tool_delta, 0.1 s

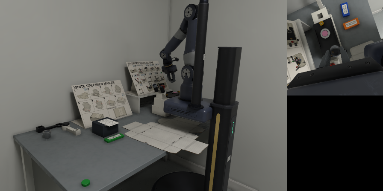R 226 224 1545, 30 91 29, 70 0 -72, 32. Base. Camera 1265, 0 22 97, 100 -2 0

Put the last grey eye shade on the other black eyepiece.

R458496469500504498496 B500500500
